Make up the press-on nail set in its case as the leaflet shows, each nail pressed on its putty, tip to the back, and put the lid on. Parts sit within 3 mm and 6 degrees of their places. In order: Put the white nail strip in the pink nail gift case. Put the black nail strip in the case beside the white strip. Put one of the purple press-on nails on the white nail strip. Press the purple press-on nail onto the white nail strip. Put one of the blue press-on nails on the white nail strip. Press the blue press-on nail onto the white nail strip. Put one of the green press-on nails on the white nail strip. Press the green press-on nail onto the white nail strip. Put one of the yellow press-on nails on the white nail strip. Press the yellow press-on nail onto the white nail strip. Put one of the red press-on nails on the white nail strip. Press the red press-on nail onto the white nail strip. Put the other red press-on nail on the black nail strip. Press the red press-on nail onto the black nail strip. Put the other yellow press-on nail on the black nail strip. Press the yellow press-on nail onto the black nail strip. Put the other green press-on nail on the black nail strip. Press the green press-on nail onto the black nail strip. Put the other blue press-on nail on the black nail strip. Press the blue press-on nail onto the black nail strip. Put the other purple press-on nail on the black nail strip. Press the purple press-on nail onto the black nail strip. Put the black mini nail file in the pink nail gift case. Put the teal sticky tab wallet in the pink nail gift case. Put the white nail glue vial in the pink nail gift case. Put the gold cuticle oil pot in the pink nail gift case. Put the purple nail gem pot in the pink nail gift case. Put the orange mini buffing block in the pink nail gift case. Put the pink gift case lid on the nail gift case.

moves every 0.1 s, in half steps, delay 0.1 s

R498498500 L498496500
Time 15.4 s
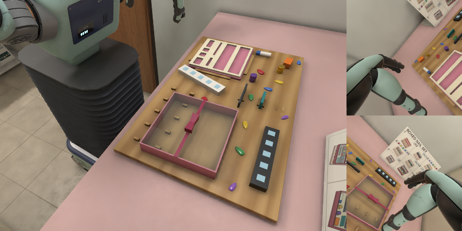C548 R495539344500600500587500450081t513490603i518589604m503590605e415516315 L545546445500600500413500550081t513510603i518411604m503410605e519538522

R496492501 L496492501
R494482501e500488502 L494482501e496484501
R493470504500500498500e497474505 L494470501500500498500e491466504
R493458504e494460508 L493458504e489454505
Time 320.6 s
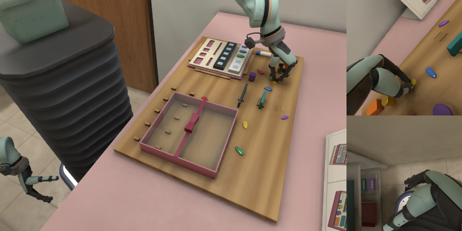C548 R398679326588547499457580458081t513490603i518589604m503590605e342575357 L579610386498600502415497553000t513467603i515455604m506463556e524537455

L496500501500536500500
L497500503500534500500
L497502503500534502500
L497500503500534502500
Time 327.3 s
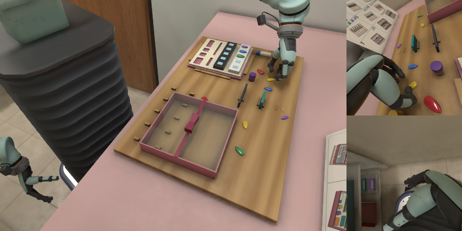C548 R398679326588547499457580458081t513490603i518589604m503590605e342575357 L577610387481598499486498599012t515478591i515444591m506463563e526540444

L492518500
L496516499
L498510499
L498506499
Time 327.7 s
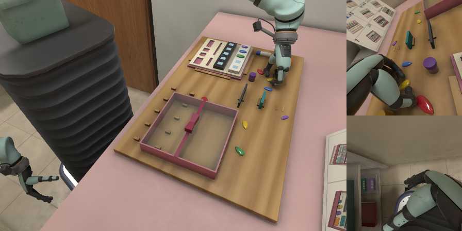C548 R398679326588547499457580458081t513490603i518589604m503590605e342575357 L576614387481598499486498599012t515478590i515444591m506463563e525542443

hold
Li499499501
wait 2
Lt500495501i500504501
hold
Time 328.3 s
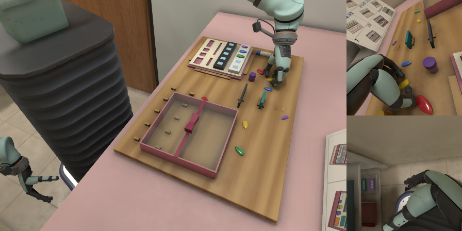C548 R398679326588547499457580458081t513490603i518589604m503590605e342575357 L576614387481598499486498599009t515476590i515445591m506463563e525542442

hold
Li501504500
Li501504500
Lt500498500i501504500
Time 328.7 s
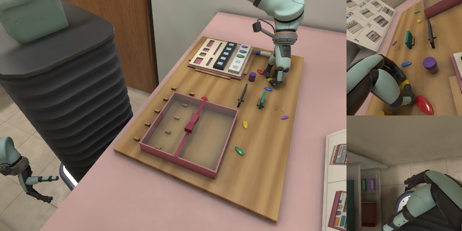C548 R398679326588547499457580458081t513490603i518589604m503590605e342575357 L576614387481598499486498599004t515473590i515450591m506463563e525542442

Li500504501
Lt500502500i500499500
Lt500498499i500503499m500500499
Lt501493497i501506497m500500497
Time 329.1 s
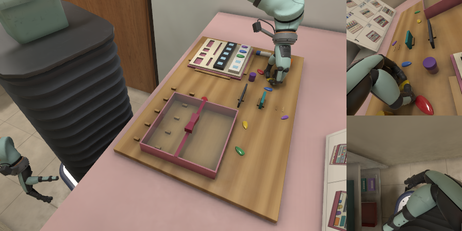C548 R398679326588547499457580458081t513490603i518589604m503590605e342575357 L576614387481598499486498599004t515474590i516451591m506463562e525542442

Lt501490496i501508496
Lm500500497
Lt501489496i502510496m500500497
hold
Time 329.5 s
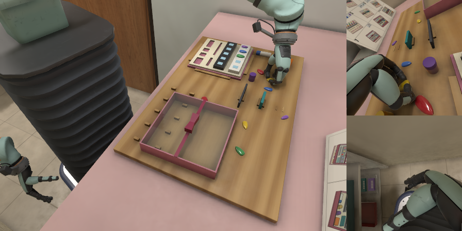C548 R398679326588547499457580458081t513490603i518589604m503590605e342575357 L576614387481598499486498599003t515473590i517451591m506463558e525542442

Li502510495m500500497
hold
hold
Lm500500498
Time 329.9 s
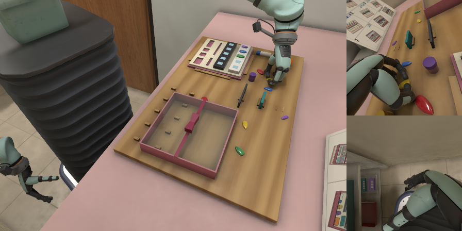C548 R398679326588547499457580458081t513490603i518589604m503590605e342575357 L576614387481598499486498599002t515473590i519452591m506463556e525542442

hold
hold
L498500500m500499498
L498498500
L498496500
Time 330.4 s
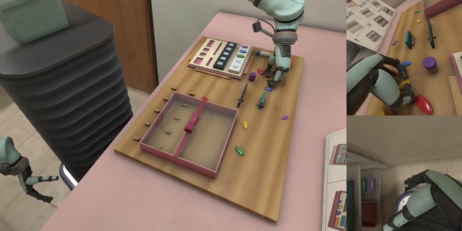C548 R398679326588547499457580458081t513490603i518589604m503590605e342575357 L576614387481598499486498599003t515472590i520452592m506462553e525542443

L498494500
L500492498
L500492498
Lt503490495i498510494
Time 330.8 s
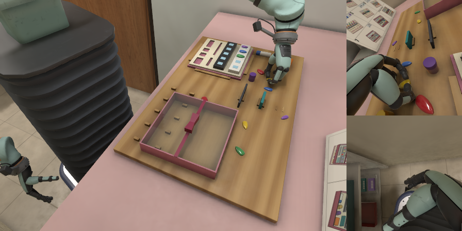C548 R398679326588547499457580458081t513490603i518589604m503590605e342575357 L576613387481598499486498599003t515472590i520452592m506462553e525542443

Lt502493497i497507496
Lt502496498i496504497
L498496500t499496498i498503499
L498494500t499498499i500502500
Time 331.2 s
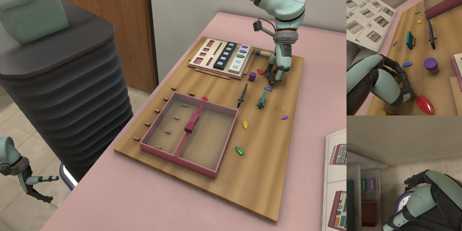C548 R398679326588547499457580458081t513490603i518589604m503590605e342575357 L576613387481598499486498599000t516468588i516457589m506462553e525542443

L498486500t499500500i500499501m500500502
L498478500500504500500t499507503i499491502m500502506
L504472501500520500500t499510503i498487502m500501506
L512472499498536500500t499510503i498488502m500500505
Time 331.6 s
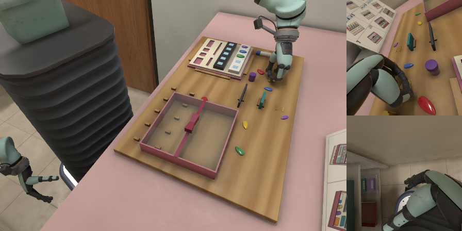C548 R398679326588547499457580458081t513490603i518589604m503590605e342575357 L576609387481598500492498600003t515473590i516450591m506464557e526540442

L514478499498528500500t499506501m500500505
L512486497t499502499
L506492501500502500500t500500499
hold
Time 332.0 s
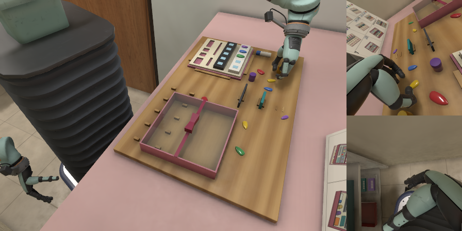C548 R398679326588547499457580458081t513490603i518589604m503590605e342575357 L579607387481598501505500600012t514478591i514443592m506464562e528539432

hold
hold
L493502497501496498500
L487508497501494498500
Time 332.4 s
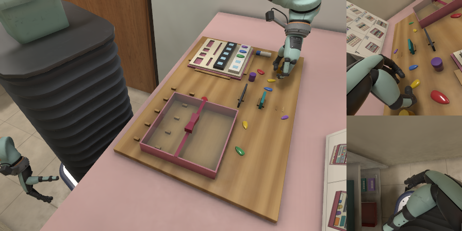C548 R398679326588547499457580458081t513490603i518589604m503590605e342575357 L579607387481598501504500600012t514478591i514443592m506464562e527539434

L485510497502494500500
L485510499500494500500
L489512498500494500500
L491516498
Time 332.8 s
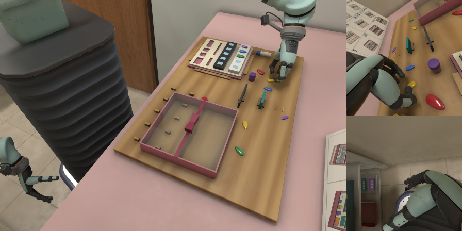C548 R398679326588547499457580458081t513490603i518589604m503590605e342575357 L577610387481598501500499600012t514478591i514443592m506464562e526541438

L493514497500498500500
L496510499
L498506500
L498504500
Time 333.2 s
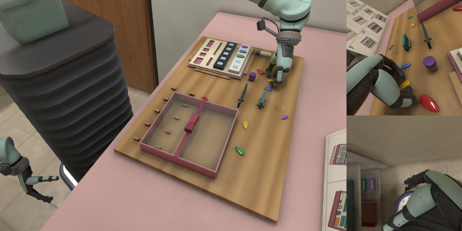C548 R398679326588547499457580458081t513490603i518589604m503590605e342575357 L576613386481598501498498600012t514478591i514443592m506464562e526543437

hold
hold
L498502500498500500500t500501500
L498502500496500499500
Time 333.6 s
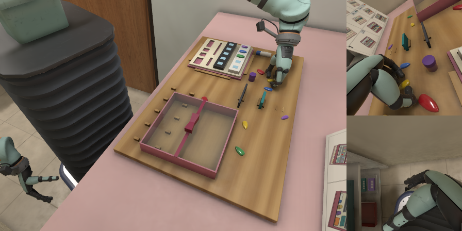C548 R398679326588547499457580458081t513490603i518589604m503590605e342575357 L576613386481598501498499600012t514478590i514443591m506464562e525543436

hold
hold
Lt500498501i500502501
Lt500496501i500505501
hold
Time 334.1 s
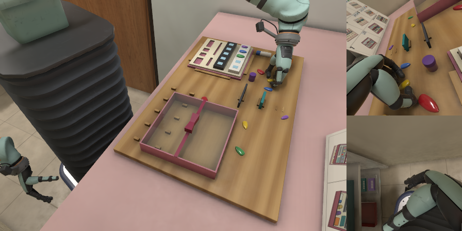C548 R398679326588547499457580458081t513490603i518589604m503590605e342575357 L576613386482598499498501600010t515477590i515445592m506464562e525543437

Lt500496500i501505500
Li501505500
Li501505500
L498502500t500498500i500505500
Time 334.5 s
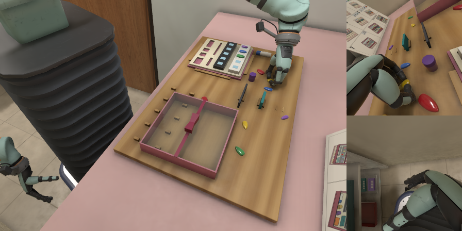C548 R398679326588547499457580458081t513490603i518589604m503590605e342575357 L576614386482598499498501600003t515473590i516451592m506464562e525543437

Lt500502500i500501500
Lt500498499i500503498m500500499
Lt500494497i501506496m500500497
Lt501491497i502508496
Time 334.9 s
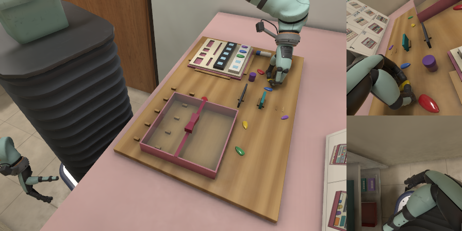C548 R398679326588547499457580458081t513490603i518589604m503590605e342575357 L576614386482598499498501600004t515474590i515452591m506464561e525543436

Lm500500497
Lt501491497i502509496m500500497
hold
Lm500500497
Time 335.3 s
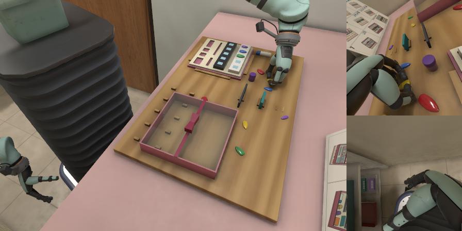C548 R398679326588547499457580458081t513490603i518589604m503590605e342575357 L576614386482598499498501600003t515473590i518453592m506463557e525543436

hold
hold
Lm500500498
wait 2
Lt501492497i498508495m500499499
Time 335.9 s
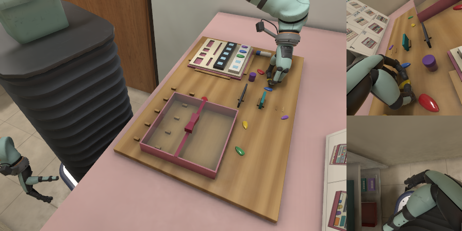C548 R398679326588547499457580458081t513490603i518589604m503590605e342575357 L576614386482598499498501600003t515473590i519453592m506463554e525543436

Lt501493497i498507496m500499499
Lt501494497i499506496
Lt501494498i501506497
hold
